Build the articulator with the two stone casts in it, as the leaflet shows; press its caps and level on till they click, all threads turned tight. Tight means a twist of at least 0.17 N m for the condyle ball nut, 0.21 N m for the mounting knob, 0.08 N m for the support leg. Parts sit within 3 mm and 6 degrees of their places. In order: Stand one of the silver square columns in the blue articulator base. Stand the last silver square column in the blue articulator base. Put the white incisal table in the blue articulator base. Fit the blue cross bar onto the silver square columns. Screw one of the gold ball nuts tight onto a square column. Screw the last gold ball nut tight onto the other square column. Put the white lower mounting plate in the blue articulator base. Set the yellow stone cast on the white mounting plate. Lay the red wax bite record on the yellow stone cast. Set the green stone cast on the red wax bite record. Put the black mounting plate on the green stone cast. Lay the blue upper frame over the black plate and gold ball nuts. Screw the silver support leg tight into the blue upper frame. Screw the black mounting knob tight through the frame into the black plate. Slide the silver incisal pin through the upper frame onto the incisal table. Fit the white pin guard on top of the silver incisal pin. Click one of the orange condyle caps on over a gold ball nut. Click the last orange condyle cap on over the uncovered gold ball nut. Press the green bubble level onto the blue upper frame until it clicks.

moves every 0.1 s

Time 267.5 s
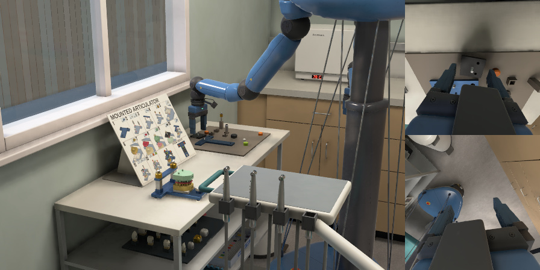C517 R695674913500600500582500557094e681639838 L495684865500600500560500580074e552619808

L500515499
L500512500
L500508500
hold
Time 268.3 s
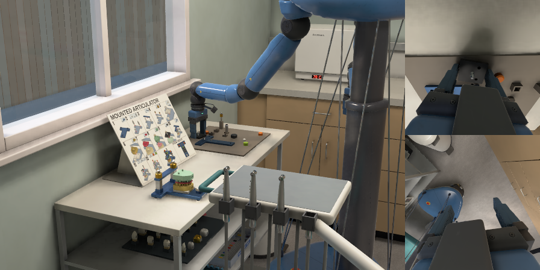C517 R695674913500600500582500557094e681639838 L495689865500600500560500580060e551618809

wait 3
L500499500500500500493
hold
hold
L500492500
L500483498500499500500
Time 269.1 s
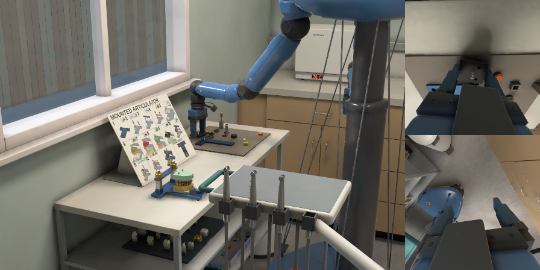C517 R695674913500600500582500557094e681639838 L495688865500600500560500580060e551619809

L501474490500497501500
L502468480501494501500
L503473466501490502500
L503483454501487503500
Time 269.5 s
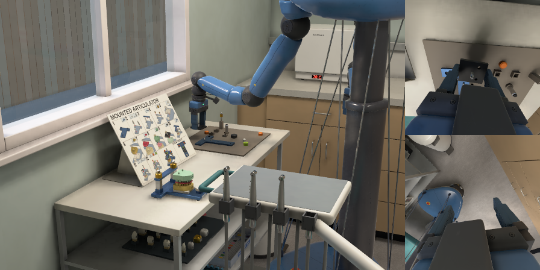C517 R695674913500600500582500557094e681639838 L496675856497600501553500585060e556625801

L503491448501485503500
L503495448502484503500
L503496448502484504500
L503497447501485504500
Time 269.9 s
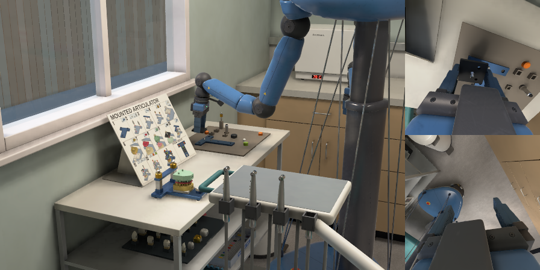C517 R695674913500600500582500557094e681639838 L497672831490599504529499596060e566633787

L503497447501485503500
L503496447501484503500
L502496448501485503500
L501497448502485502500
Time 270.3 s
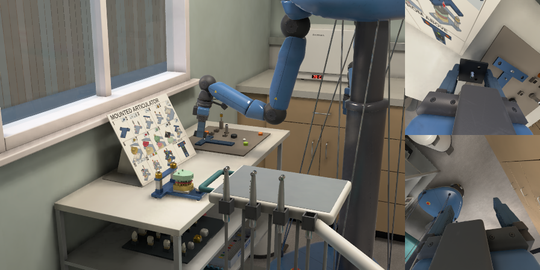C517 R695674913500600500582500557094e682639838 L498670807485599504506497600060e575637776

L500497447502484502500
L499496447501484501500
L498496447501485501500
L498497447501485501500
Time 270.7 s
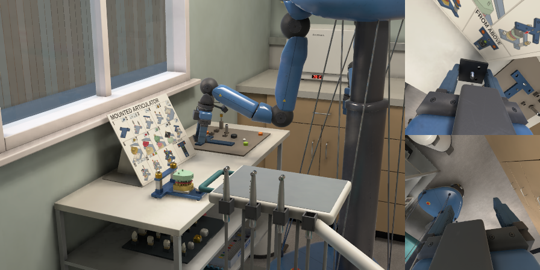C517 R695674913500600500582500557094e682639838 L498669786483598503485494599060e582638770

L497496448501484500500
L496496448501484499500
L495496447500484499500
L494497447500485498500
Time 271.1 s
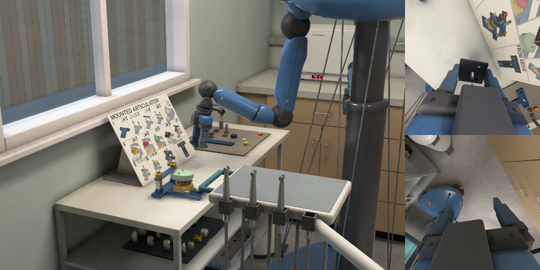C517 R695674913500600500582500557094e682639838 L496667760483599501459492591060e581638767

L493497447501485497500
L492496447501484497500
L491496448501484497500
L490496448501485496500
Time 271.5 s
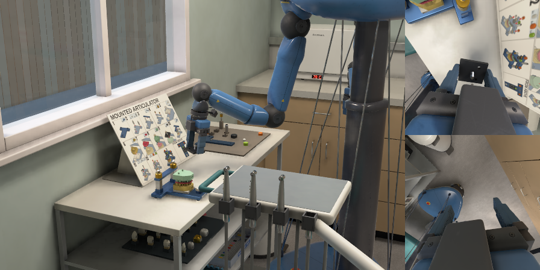C517 R695674913500600500582500557094e682639838 L493665737488599500438492578060e572636762

L490496448500485496500
L490496448500484496500
L490496449501484496500
L490495449501485496500
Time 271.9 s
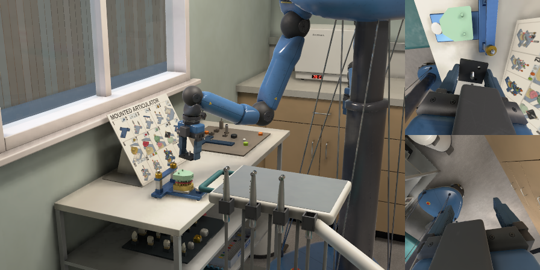C517 R695674913500600500582500557094e682639838 L488664714495600500421496561060e560631752

L491496452500486496500
L491498456500487497500
L493500465500489498500
L495502474500492498500
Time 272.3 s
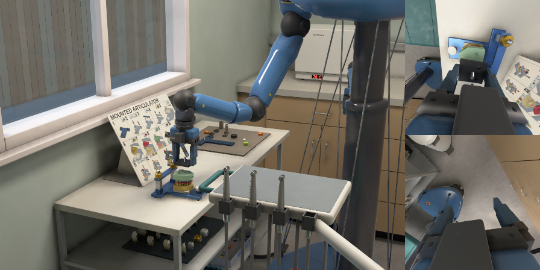C517 R695674913500600500582500557094e682639838 L485664696500600500411500545060e550624741

L497503485500495499500
L498503493
L500502497
L500501499
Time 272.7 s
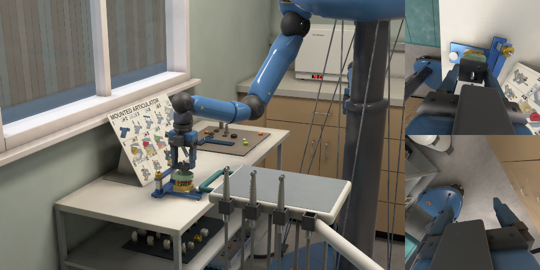C517 R695674913500600500582500557094e682639838 L484665693500600500409500542060e548622738

hold
hold
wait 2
L500504500500498500500
L500508500500496500500
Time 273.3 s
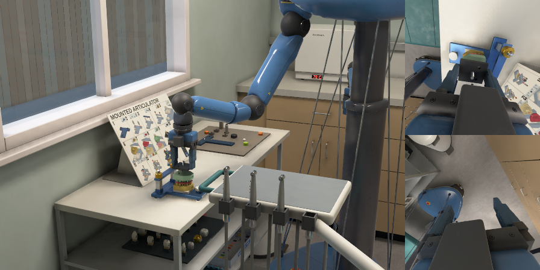C517 R695674913500600500582500557094e681639838 L484665693500600500409500542060e548622738

L500507500
L500505500
L500504500
L500504500
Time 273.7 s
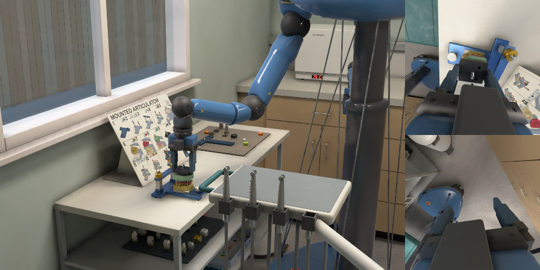C517 R695674913500600500582500557094e681639838 L484669693500600500408500539060e549622738

L500505500
L500505500
hold
hold
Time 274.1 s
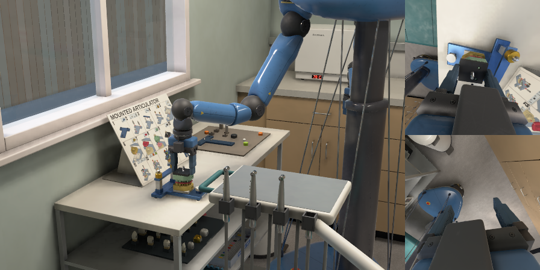C517 R695674913500600500582500557094e681639838 L484670693500600500408500539060e549622738

L501500500
hold
L500500500500500499516
hold
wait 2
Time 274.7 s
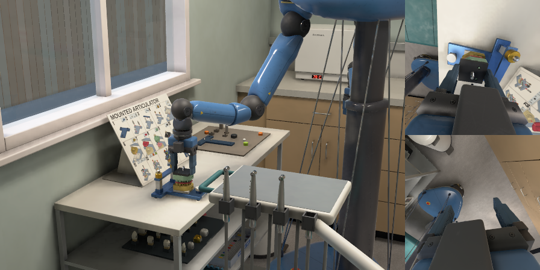C517 R695674913500600500582500557094e681639838 L484671693501600500408501539068e549622738

hold
L500500500
L500498500
L500491500
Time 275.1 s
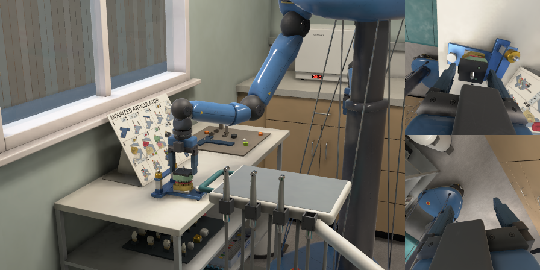C517 R695674913500600500582500557094e681639838 L484670693501600500408501539076e549622738

L501483502500500501500
L503477512500504502500
L504476525500508502480
L506487539499512503500
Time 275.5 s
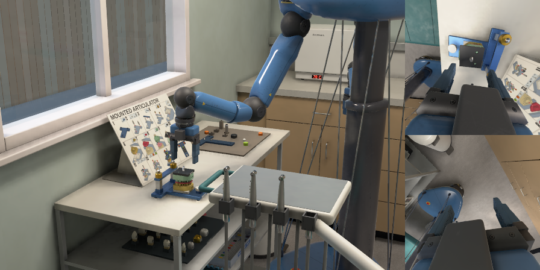C517 R695674913500600500582500557094e681639838 L485660701497600499412498547076e550624741

L508500550498515504500
L510507554498517504500
L509509553499517504500
L509509553499516504500
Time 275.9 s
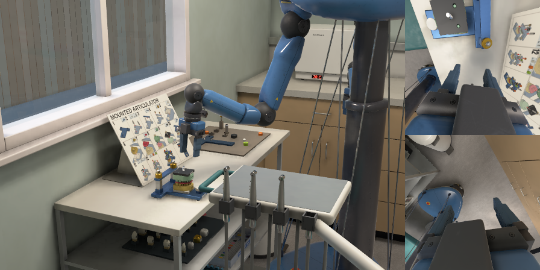C517 R695674913500600500582500557094e681639838 L489663721491600498425495565056e562633754

L509509553499516504500
L509509553499517503500
L510509553499517502500
L510509553499516502500
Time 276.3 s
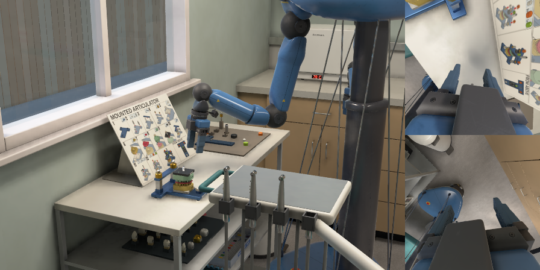C517 R695674913500600500582500557094e681639838 L494667748485599498447494584056e574637764

L509509553499516502500
L510508553499517501500
L510508553499517500500
L510509553500516499500
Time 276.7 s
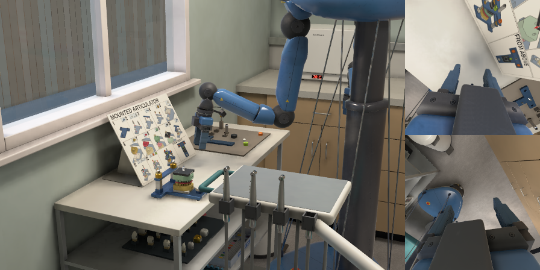C517 R695674913500600500582500557094e681639838 L498671772484599500470495595056e583638768

L510509553500516499500
L510509553499516499500
L510509553499516498500
L510509553499517497500
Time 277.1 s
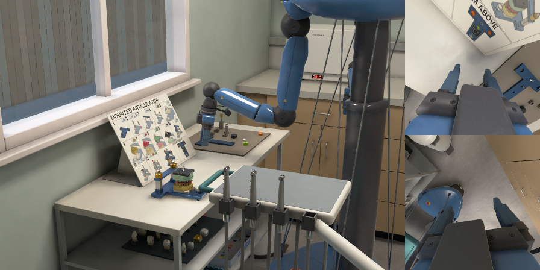C517 R695674913500600500582500557094e681639838 L503675796487599501494498600056e584639770

L510509554499517496500
L511509554499516496500
L511508553499516496500
L511508552499516495500
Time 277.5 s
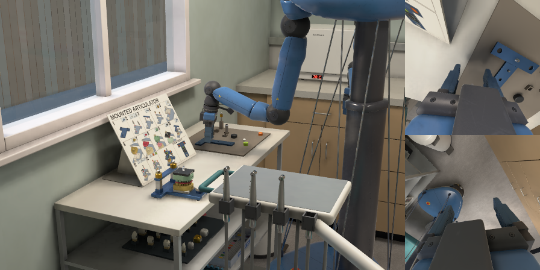C517 R695674913500600500582500557094e681639838 L508679819493600501520501598056e579638776

L510508551499516495500
L509507545500514496500
L507505537500511496500
L505503527500508497500
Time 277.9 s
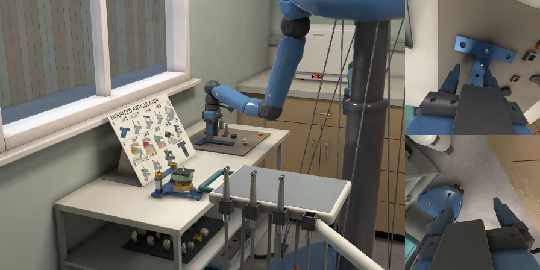C517 R695674913500600500582500557094e681639838 L512682838499600500539500592056e572635785

L503502518500506499500
L502501509
L501500504500501499500
hold
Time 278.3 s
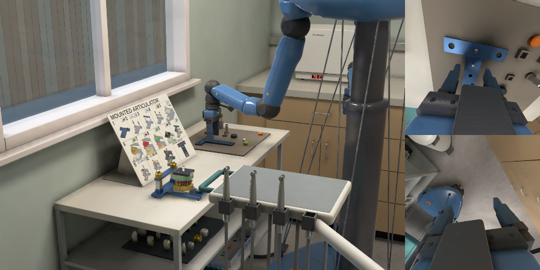C517 R695674913500600500582500557094e681639838 L513683842500600499542500591056e571634788

hold
hold
L499507500
L499514500
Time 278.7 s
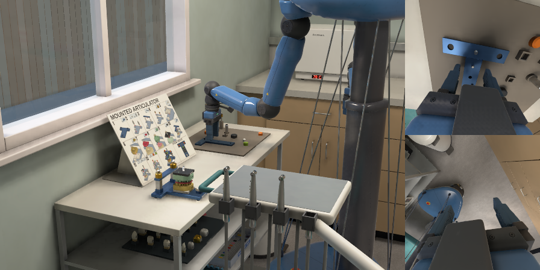C517 R695674913500600500582500557094e681639838 L513684842501600500542500591056e571634788

L500514500
L501511500
L500506500501501501500
hold
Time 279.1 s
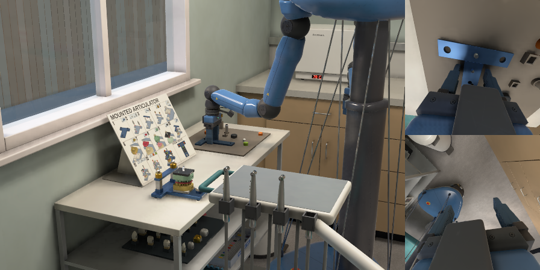C517 R695674913500600500582500557094e681639838 L513689842500600500543500590056e571634787

L500499499500500500500
L500499500500500500475
hold
L500500500
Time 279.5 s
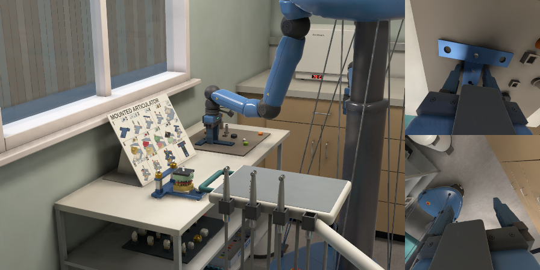C517 R695674913500600500582500557094e681639838 L513689842500600500543500590045e571634787

hold
hold
hold
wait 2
L501492500
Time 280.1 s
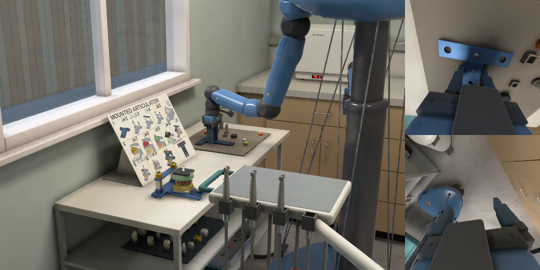C517 R695674913500600500582500557094e681639838 L513689842500600500543500590040e571634787

L500483500
L499475499
L499470495
L496468482500500501500
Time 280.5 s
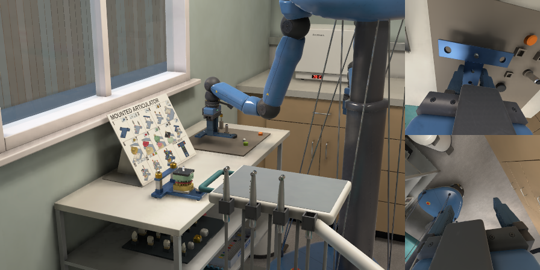C517 R695674913500600500582500557094e681639838 L512677840499600501543500590040e571634787

L493470468501500503500
L491479457501500504500
L489488450500500505500
L488493448500499505500
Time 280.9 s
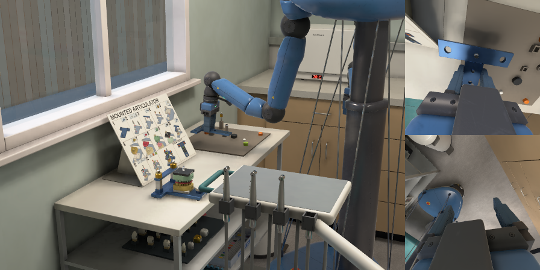C517 R695674913500600500582500557094e681639838 L508669823494600502543501590040e575637780

L488494448500499505500
L488495448500500504500
L489496448499500504500
L489496447499500504500
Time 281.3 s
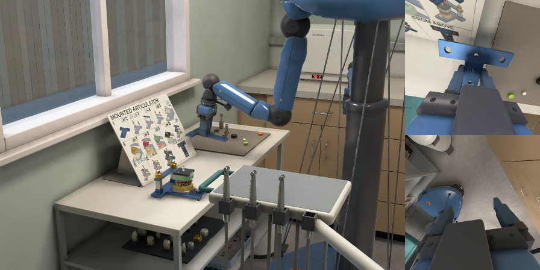C517 R695674913500600500582500557094e682639838 L503667797487599503543503590040e580638772

L489495447499500503500
L488495447498500502500
L488495447
L489495448498499501500
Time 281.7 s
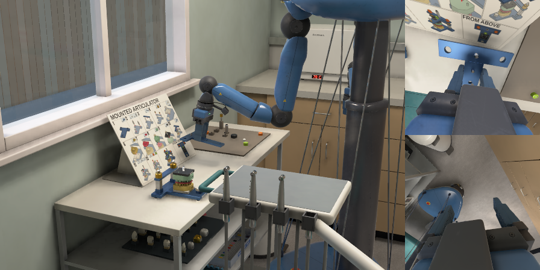C517 R695674913500600500582500557094e682639838 L498665773484599501543506590040e581638769

L489495448
L489496447498500500500
L490496447498500499500
L490495447499500498500
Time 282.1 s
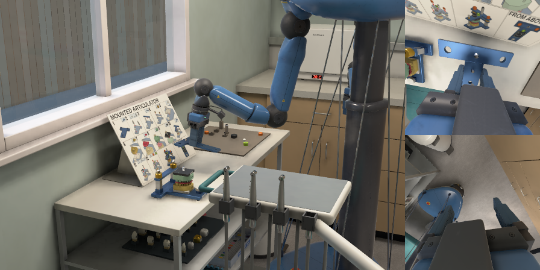C517 R695674913500600500582500557094e682639838 L493663750485599500542507590040e575637765

L489495447499500498500
L489495447499500497500
L490495447499499497500
L490495448499499496500
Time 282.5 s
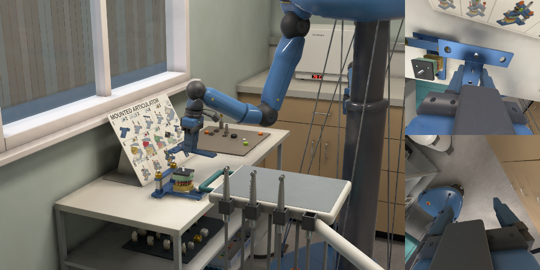C517 R695674913500600500582500557094e682639838 L489662727490599499542505591040e564634757

L490494448499500496500
L490494448500500496500
L491495450500500496500
L492495457500500496500
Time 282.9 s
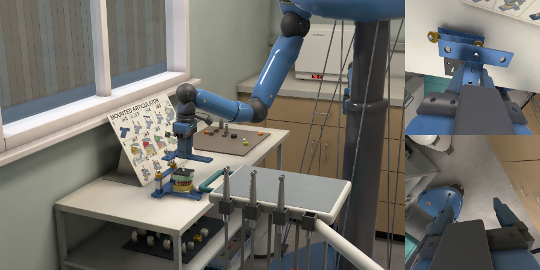C517 R695674913500600500582500557094e682639838 L484660704497600500543502590040e553627745

L493496465500500497500
L495497475500500498500
L497497484
L499497491
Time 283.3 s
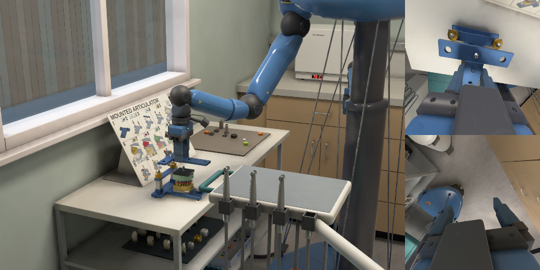C517 R695674913500600500582500557094e682639838 L482659694500600500543500590040e547621738

L500498496500500500500
L500499499
hold
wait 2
L496500502
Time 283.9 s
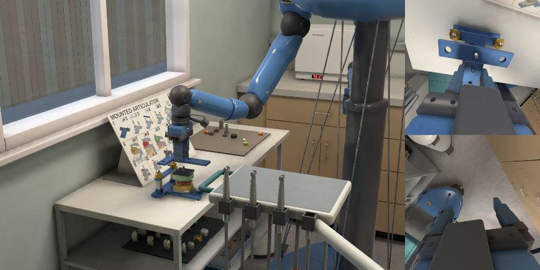C517 R695674913500600500582500557094e681639838 L482659694500600500543500590040e546621737

L492502504
L490504506
L489506506
L492506504
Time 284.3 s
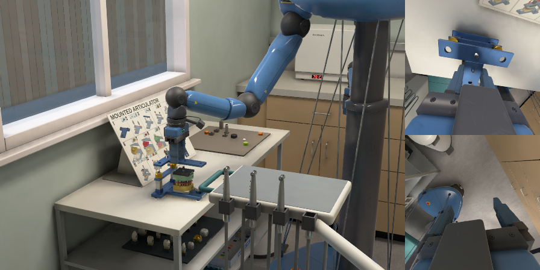C517 R695674913500600500582500557094e681639838 L478661696500600500543500590040e544619738

L497505501
L500504500
L501504500
L501505500
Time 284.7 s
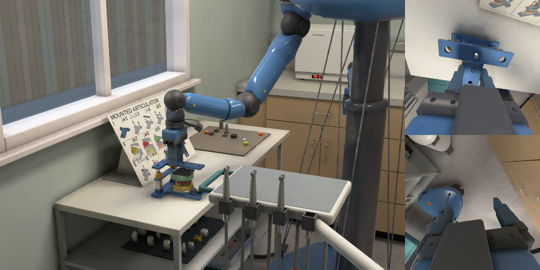C517 R695674913500600500582500557094e681639838 L477663696500600500543500590040e544619738

L501506500
L500507500
L500507500
L500506500
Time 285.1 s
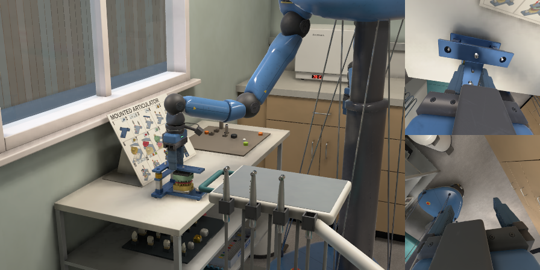C517 R695674913500600500582500557094e681639838 L477667696500600500543500590040e544620738

L500505500
L500502500
hold
hold
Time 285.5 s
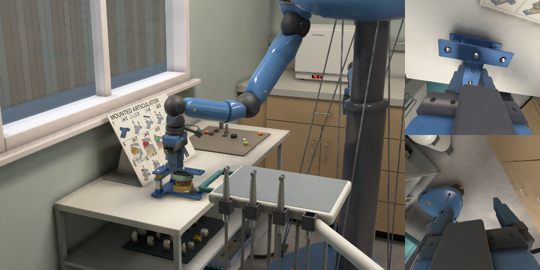C517 R695674913500600500582500557094e681638838 L477668696500600500543500590040e545620738

L501501500500500499516
hold
L501501501500500500500
hold
